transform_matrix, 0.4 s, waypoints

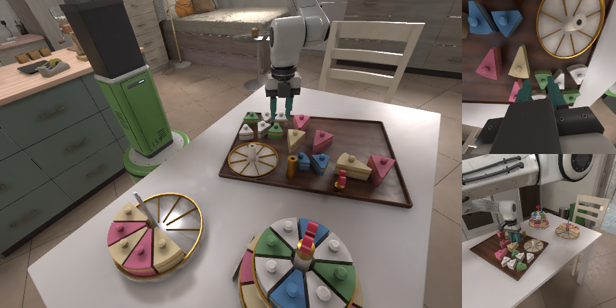R 637 93 117, 0 0 -100, -83 -56 1, 34. Base. Camera 894 -450 484, -50 56 -66, 80 60 -10
matrix: 0.558 -0.830 -0.004 0.637 -0.830 -0.558 -0.003 0.093 0.000 0.005 -1.000 0.117; gripper: 0.034
base: 0.000 0.000 0.000

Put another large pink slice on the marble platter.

matrix: 0.304 -0.953 -0.003 0.670 -0.953 -0.304 -0.004 0.200 0.003 0.004 -1.000 0.096
